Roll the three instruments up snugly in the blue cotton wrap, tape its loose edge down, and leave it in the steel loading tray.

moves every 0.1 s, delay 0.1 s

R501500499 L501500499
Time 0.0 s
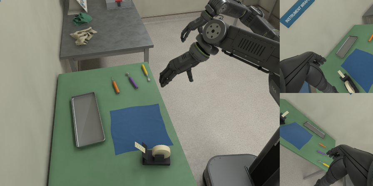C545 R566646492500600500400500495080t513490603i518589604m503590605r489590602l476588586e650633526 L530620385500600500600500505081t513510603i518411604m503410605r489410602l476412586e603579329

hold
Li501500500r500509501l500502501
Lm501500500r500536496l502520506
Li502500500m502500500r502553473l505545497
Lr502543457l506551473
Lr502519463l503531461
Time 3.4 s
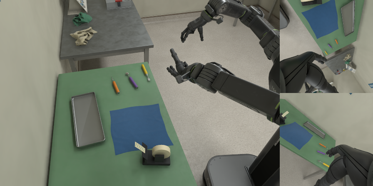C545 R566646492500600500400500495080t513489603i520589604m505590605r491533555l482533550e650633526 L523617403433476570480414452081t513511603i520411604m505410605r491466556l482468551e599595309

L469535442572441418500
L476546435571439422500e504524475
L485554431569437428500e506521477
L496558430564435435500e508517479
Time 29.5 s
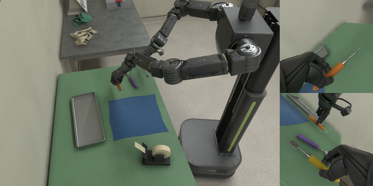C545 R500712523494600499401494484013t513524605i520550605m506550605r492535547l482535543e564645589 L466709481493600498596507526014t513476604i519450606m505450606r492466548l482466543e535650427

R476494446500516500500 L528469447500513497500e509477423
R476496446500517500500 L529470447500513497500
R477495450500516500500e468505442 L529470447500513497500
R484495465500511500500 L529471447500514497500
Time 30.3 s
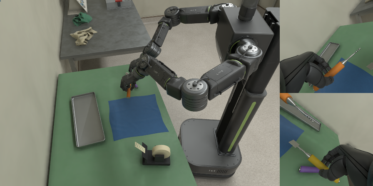C545 R490709500495600500400495508013t513524605i520550606m506550605r492535547l482535543e549648564 L485688445497600500600503494014t513476604i519450606m505450606r492466548l482466543e552637381

L528471448500513498500
L527470448500514498500
L527472451500513498500
L519480466500509498500
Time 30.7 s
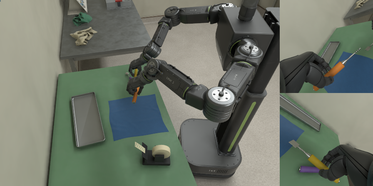C545 R490709500495600500400495508013t513524605i520550606m506550605r492535547l482535543e549648564 L494678427499600500598501479014t513476604i519450606m505450606r492466548l482466543e569633366

L510490483
hold
hold
hold
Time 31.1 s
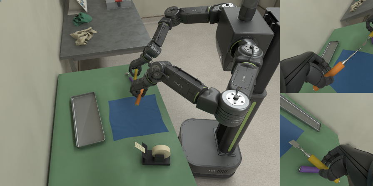C545 R489709501495600500400495508013t513524605i520550606m506550605r492535547l482535543e549648564 L497675423500600501597500475014t513476604i519450606m505450606r492466548l482466543e573632364

L502500500
hold
B502503505
B506509518
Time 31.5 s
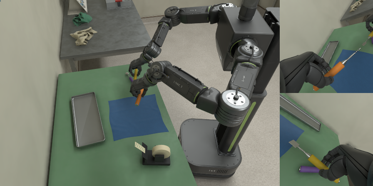C545 R489709500495600500400495508013t513524605i520550606m506550605r492535547l482535543e548648564 L497675422500600500597500475014t513476604i519450606m505450606r492466548l482466543e574632363

R501500499 B512519536
B517528552
R500501496501500500500 B521534561
B521535563
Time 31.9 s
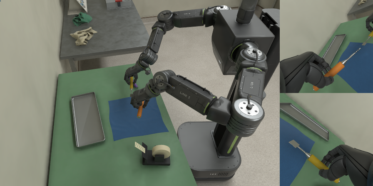C545 R481709471495600499400495495013t513524605i520550606m506550605r492535547l482535543e531648542 L499675395500600500599500488014t513476604i519450606m505450606r492466548l482466543e583632347

B519531558
R502499502 B515524545
B509514527
L501499504499501500500
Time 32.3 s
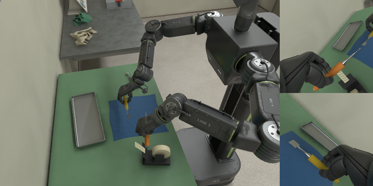C545 R477709440495600500402495481013t513524605i520550606m506550605r492535547l482535543e517648518 L505676367500600501600500502014t513476604i519450606m505450606r492466548l482466543e594632331

hold
hold
hold
hold
